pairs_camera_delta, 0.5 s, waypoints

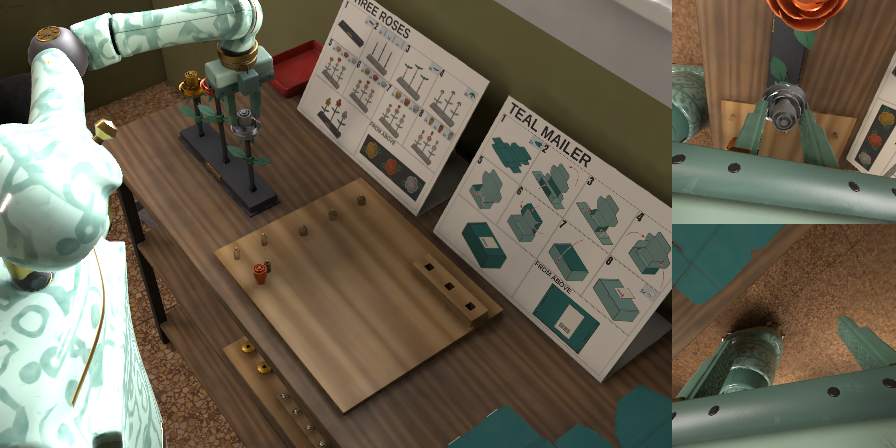R 176 438 823, 0 68 73, 17 72 -68, 110. L -168 -201 1439, -1 68 74, 86 -37 35, 35. Base. Camera 1127, -1 -68 -73

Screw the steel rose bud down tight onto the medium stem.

R: position x=+0 y=+0 z=+0 | L: position x=-1 y=+0 z=+0 rotation rx=+0.0 ry=+6.1 rz=+6.7 grip=-35 | base forward=+0 left=+0 turn_left=+0.0
